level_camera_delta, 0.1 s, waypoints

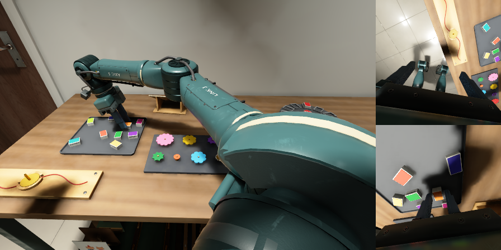R -231 366 503, 30 95 -2, 0 2 100, 31. L -352 168 164, 0 100 0, 59 0 81, 110. Base. Head -54 37. Camera 393, 0 60 80, 100 0 0

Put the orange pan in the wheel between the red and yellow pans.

R500500500500500500496 L500500500 B500500500 E501500
